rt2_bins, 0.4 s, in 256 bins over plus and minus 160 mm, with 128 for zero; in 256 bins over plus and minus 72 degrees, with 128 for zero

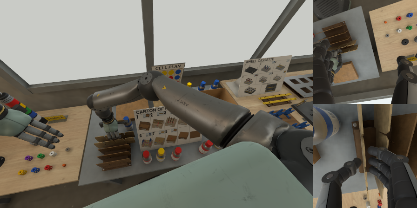R 498 114 97, -11 2 -99, -98 16 11, 13, tips 0 -16 145, 23 14 147, 0 14 147, -23 14 147. L 440 341 375, -1 0 -100, 50 86 -1, 126, tips 0 76 145, 23 -74 147, 0 -74 147, -23 -74 147. Base. Camera 126 -22 804, 57 -21 -79, -34 -94 0

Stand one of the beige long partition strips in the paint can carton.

0 128 128 127 128 128 128 246 128 131 128 128 124 128 128 124 128 128 124 128 128 128 128 128 128 128 0 128 128 128 128 128 128 128 128 128 128 128 128 128 128 128
